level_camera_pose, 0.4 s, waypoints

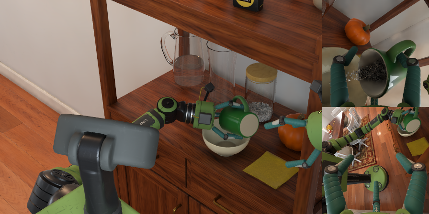R 237 747 931, -67 57 48, 58 0 81, 102. L 205 956 1285, 99 13 -11, 12 -99 -8, 90. Camera 1080, -2 57 82, 100 4 0
R559687483433557548558500581102 L551739571599513489512401492090

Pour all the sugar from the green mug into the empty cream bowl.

L550738573599503488504400508081
